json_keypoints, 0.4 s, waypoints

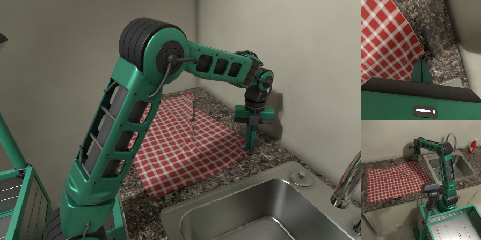R 862 85 924, 0 0 -100, 83 -56 0, 3. Camera 396 -430 1444, 30 81 -51, 92 -38 -5
{"arm": {"points": [862.7, 85.3, 1044.0, 853.1, 91.8, 924.0, 871.8, 79.1, 924.0]}}

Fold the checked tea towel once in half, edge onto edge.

{"arm": {"points": [873.6, 42.3, 1056.8, 866.8, 49.3, 936.8, 881.5, 35.8, 936.8]}}
